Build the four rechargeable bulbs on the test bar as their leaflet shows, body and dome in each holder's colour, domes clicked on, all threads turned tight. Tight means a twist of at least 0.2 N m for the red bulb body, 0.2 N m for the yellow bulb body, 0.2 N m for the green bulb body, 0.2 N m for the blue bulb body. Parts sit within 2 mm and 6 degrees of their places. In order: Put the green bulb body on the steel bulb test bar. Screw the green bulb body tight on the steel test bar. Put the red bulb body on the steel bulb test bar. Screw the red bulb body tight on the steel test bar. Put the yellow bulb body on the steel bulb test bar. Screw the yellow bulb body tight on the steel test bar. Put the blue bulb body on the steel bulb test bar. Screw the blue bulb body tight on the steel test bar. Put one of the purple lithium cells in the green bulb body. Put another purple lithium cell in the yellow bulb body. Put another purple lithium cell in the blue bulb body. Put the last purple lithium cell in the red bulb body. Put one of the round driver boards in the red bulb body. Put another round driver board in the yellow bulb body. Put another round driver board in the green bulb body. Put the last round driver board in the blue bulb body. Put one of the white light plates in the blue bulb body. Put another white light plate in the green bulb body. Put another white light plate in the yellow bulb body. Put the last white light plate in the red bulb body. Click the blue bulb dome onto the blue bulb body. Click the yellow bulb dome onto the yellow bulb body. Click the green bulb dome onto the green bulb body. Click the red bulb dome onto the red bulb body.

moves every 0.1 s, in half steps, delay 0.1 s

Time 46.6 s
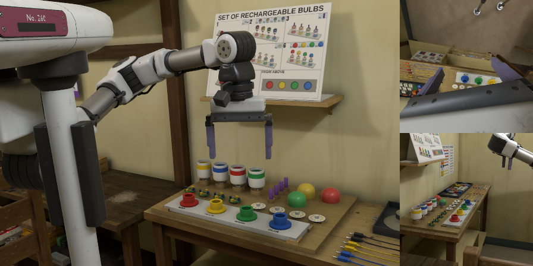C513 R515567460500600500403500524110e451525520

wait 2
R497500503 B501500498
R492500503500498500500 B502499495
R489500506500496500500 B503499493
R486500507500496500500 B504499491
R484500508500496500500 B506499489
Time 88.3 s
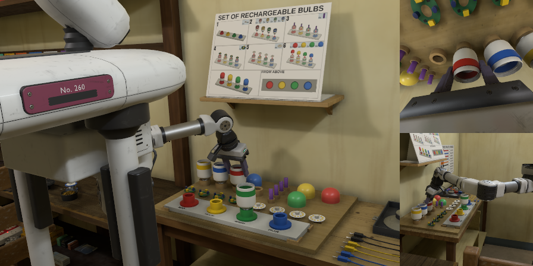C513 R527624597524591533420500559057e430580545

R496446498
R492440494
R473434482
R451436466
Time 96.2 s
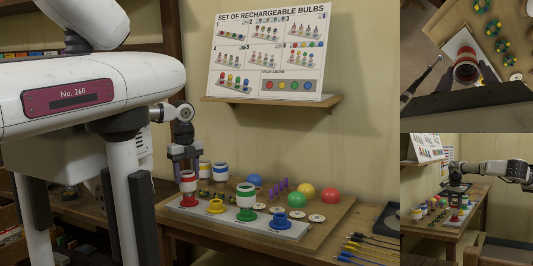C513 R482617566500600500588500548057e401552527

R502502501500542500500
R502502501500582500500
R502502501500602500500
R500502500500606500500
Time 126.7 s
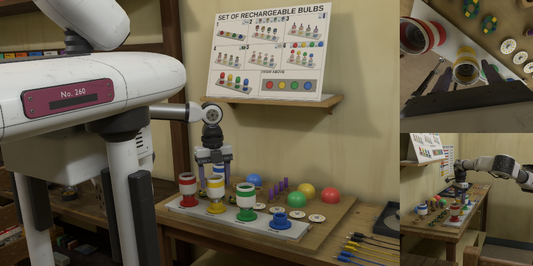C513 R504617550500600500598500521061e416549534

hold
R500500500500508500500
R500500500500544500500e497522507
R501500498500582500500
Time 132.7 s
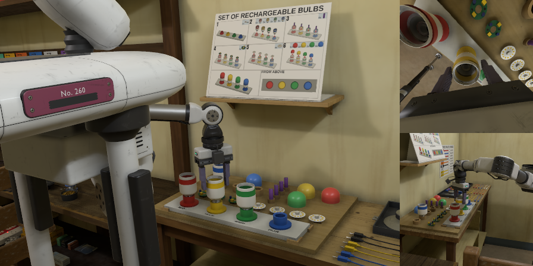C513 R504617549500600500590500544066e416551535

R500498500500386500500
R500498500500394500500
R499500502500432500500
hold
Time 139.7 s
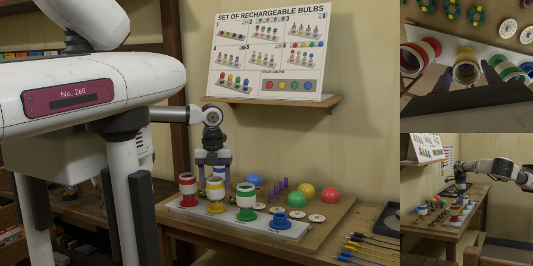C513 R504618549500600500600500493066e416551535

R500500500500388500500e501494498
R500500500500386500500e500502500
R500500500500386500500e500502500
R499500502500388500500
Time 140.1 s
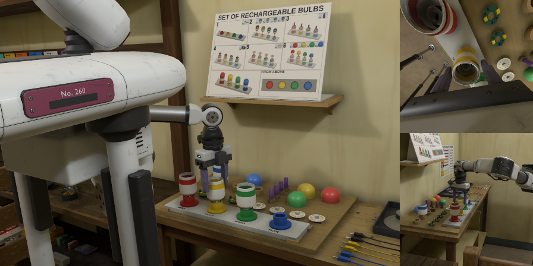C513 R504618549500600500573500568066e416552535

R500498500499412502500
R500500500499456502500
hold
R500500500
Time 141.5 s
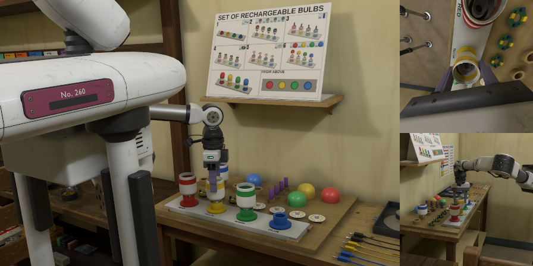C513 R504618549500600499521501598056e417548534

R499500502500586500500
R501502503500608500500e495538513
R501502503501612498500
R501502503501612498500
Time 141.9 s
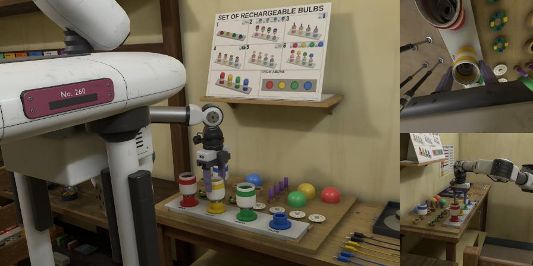C513 R504618549500600500574501567056e416553535

R501502503501612498500
R501502503499612497500
R502502501498612499500
R502502501501612498500
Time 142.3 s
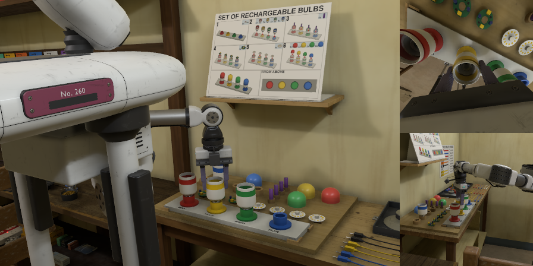C513 R504618549499600500600500492056e415559537

R502502501501614498500e500532506
R502502501499614497500
R502502501499612497500
R502502501499612497500
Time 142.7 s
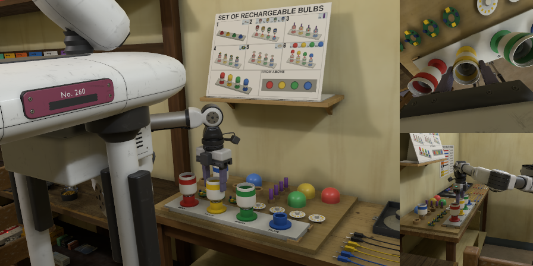C513 R504619549499600500562501422056e415565539

R502502501499612497500
R502502501496612498500
R502502501496610498500
R503502499496610498500
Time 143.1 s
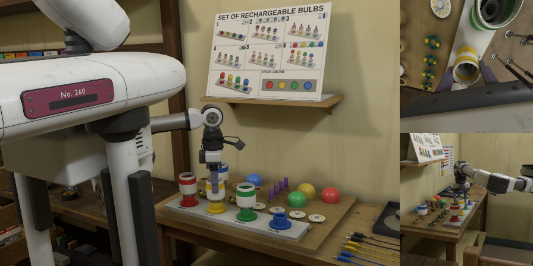C513 R504619550499600501475501403056e416570539

R503502499496612498500
R503502499496612498500
R503502499496612498500
R501502498497612501500e500494500
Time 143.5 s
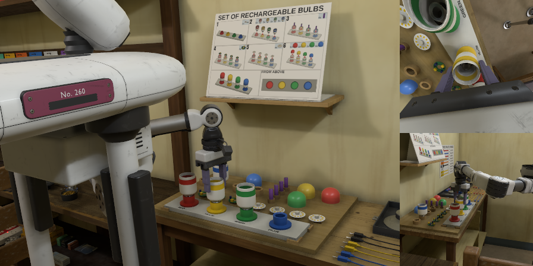C513 R504619550500600501418501443056e416573540

R501502498497612501500
R501502498497612501500
R501502498497612501500
R501502498497612501500
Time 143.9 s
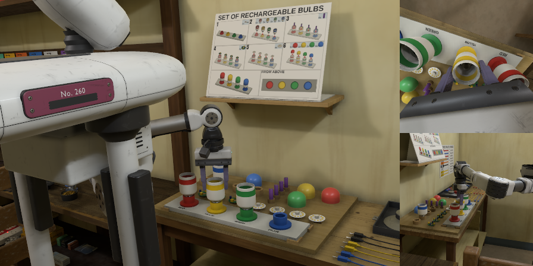C513 R504619550500600500405500531056e416575540

R501502498498610499500
R501502498500598500500
R501502498500582500500
R501502498498562499500
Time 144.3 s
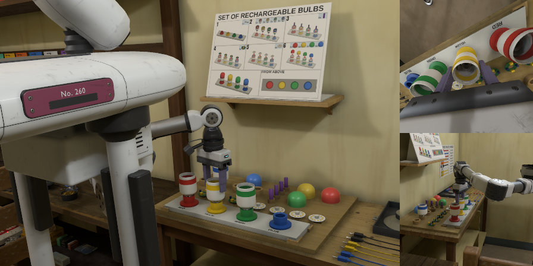C513 R504619550500600500441500580057e416576540

R502502501498544499500
R502502501498528499500
R501502498500516500500
R499502497500508500500
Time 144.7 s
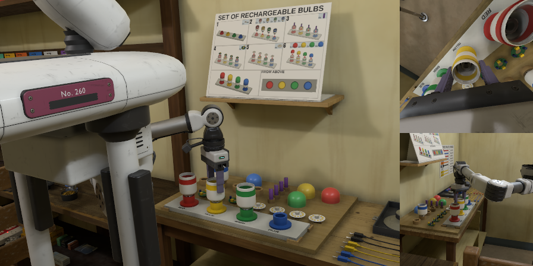C513 R504619550500600500465500594057e417577541

hold
hold
R498502499498502499511
hold
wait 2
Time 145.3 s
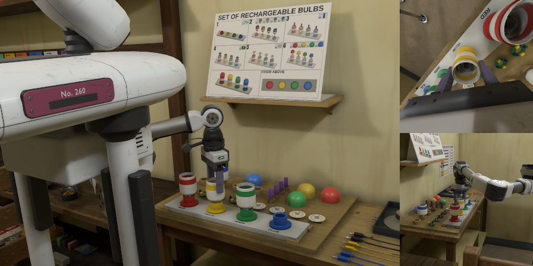C513 R504619550500600500466500594057e417578541

hold
hold
hold
hold
R500478500e499466497
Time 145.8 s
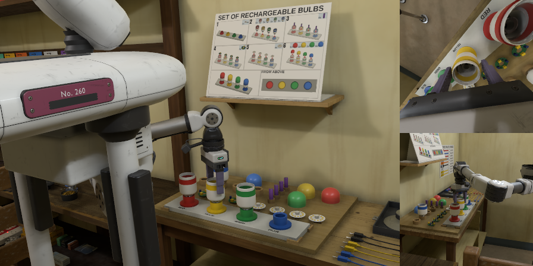C513 R504619550500600500467500594067e417578540

R502456501e498438495
R501444507503498499500e502442494
R503448519503494497500
R508458553508486492500
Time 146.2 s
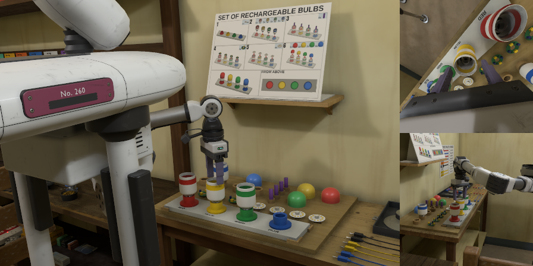C513 R504611550500600501466499594067e416569540

R512468585511478489500
R516480602514472487500
R516490607517468485500
R516496607516468483500
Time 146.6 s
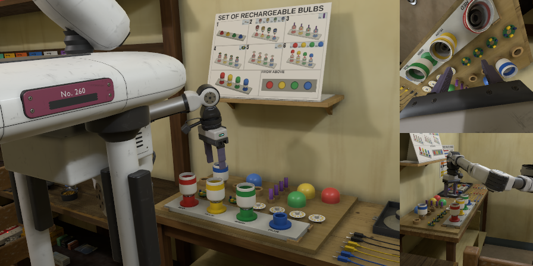C513 R507604571508599511448495585067e418566540

R514502606517468481500
R514508606516468478500
R516514607516468478500
R515522604513472479500
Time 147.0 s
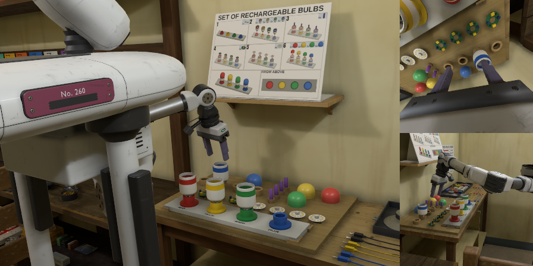C513 R509605591517596523431496572067e420568541

R514530595510476482500
R511536567507482488500
R506536537506490492500
R503524514
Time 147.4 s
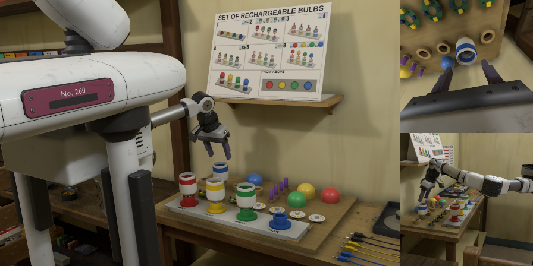C513 R512612608524592532420500560067e423575543

R500510504
hold
hold
hold
R500516500500498500500
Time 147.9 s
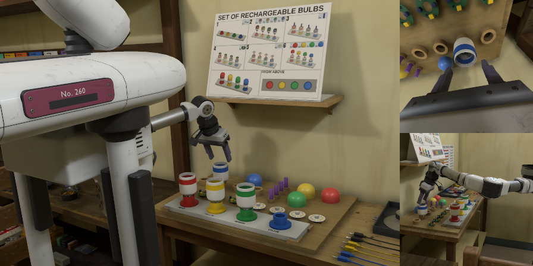C513 R512613609524591532420500560067e423575543

R500530500
R500540500
R499542497
R499536497
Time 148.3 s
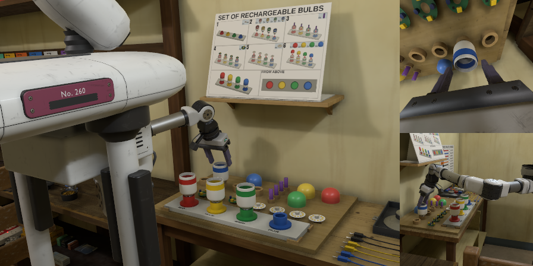C513 R512618609524591533419500559067e423578543

R500526500
R500516500
hold
hold
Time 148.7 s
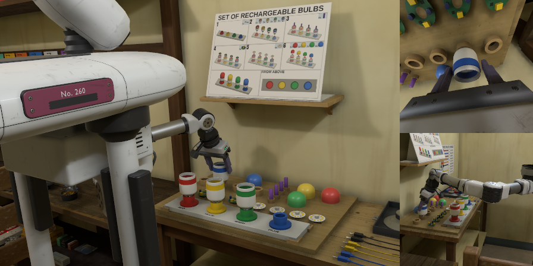C513 R512624608524591533419500559067e422581543

R500498500500500500487
hold
hold
hold
hold
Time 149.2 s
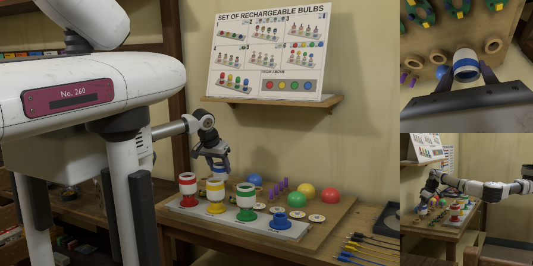C513 R512624608524591533419500559057e422581543

hold
R500482500
R500462500
R502444496e506480502
R504436491e504474500
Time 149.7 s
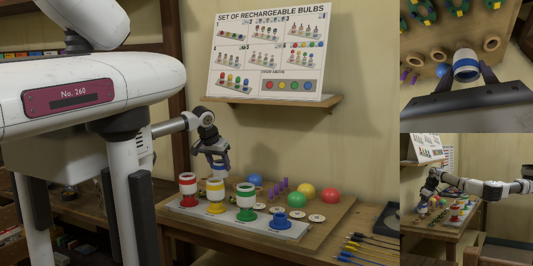C513 R512619608524591533419500559057e422578543

R513430469e504466500
R523428447e500460496
R531430426e502458496
R533448412
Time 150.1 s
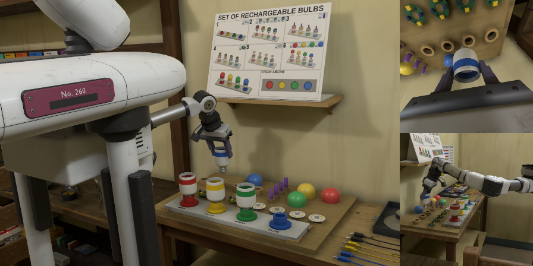C513 R515606602524591533419500559057e423572542

R538464405
R539474402
R540482400
R540488400
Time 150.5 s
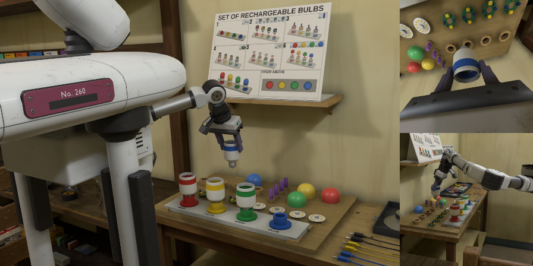C513 R523597580524591533419500559057e425564542

R541496398
R541498398
R541502398e538488507
R538506399e549490508
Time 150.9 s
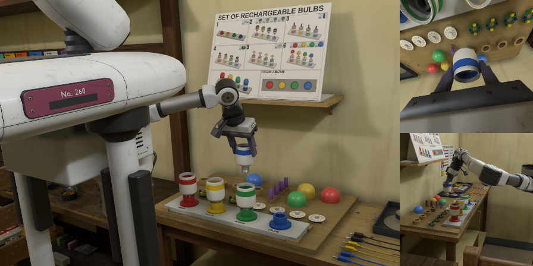C513 R531596561524591533419500559057e429561543

R540512400
R540516400
R539522402
R537528403
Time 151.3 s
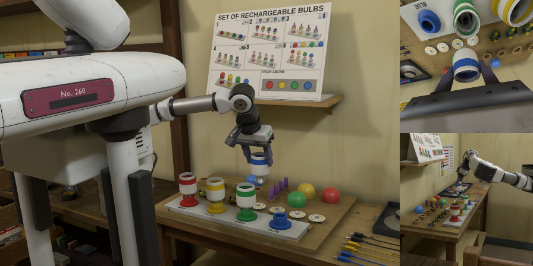C513 R540598540524591533419500559057e440558544

R533536412
R530540424
R520542448
R512536472
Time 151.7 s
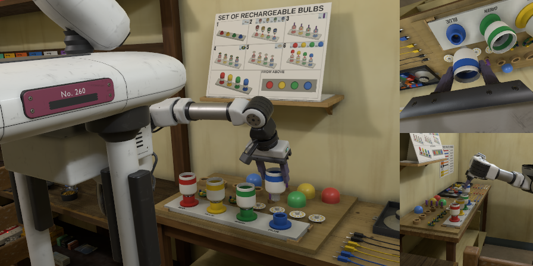C513 R547605521524591533419500559057e454556544

R504522491
hold
hold
R500498500
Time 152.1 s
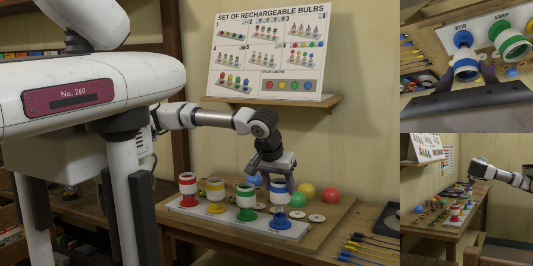C513 R549610517524591533420500559057e458558545

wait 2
R500502500
R500506500
R497516501
R497522501
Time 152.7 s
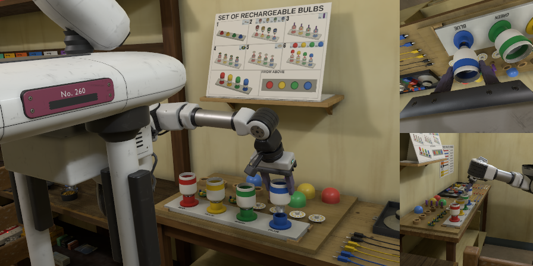C513 R549611517524591533420500559057e458558545

R498526499
R500524500
R500516500
hold
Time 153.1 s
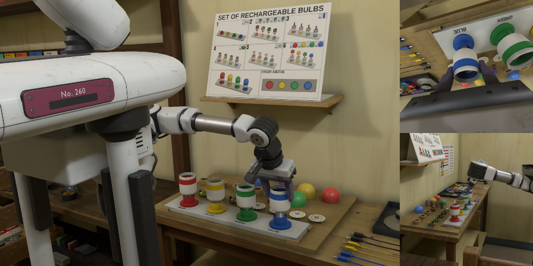C513 R548616518524591533420500559057e458560545

hold
R500502500500500500511
hold
hold
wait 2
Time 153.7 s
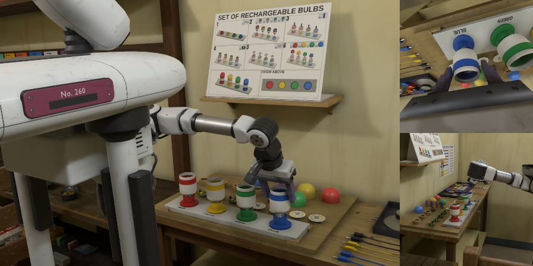C513 R548617518524591533420500559068e458560545

hold
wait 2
R501500498491500507500e506512502
R501502498481500514500
R500502500477500519500
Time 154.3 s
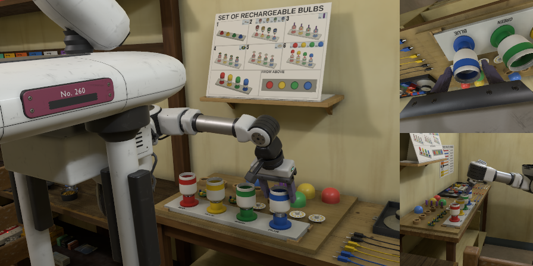C513 R548616517521593528420500559068e458561545

R498502499477500519500
R499500497477500519500
R499500497477500519500
R501500498478500517500
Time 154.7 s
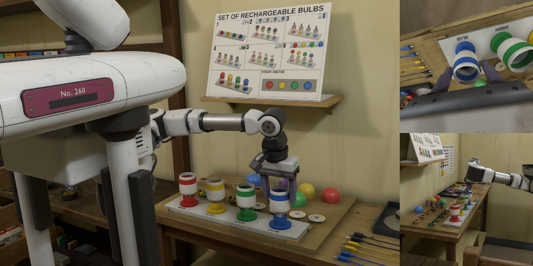C513 R548617517508599512420500559068e461564546

R500502500479500513500
R500500500488500508500
hold
hold
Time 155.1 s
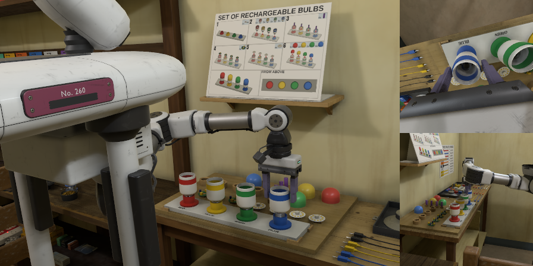C513 R548617517500600500420500560068e464567546

hold
hold
R500500500500492500500
R500500500500456500500
R499500502500418500500
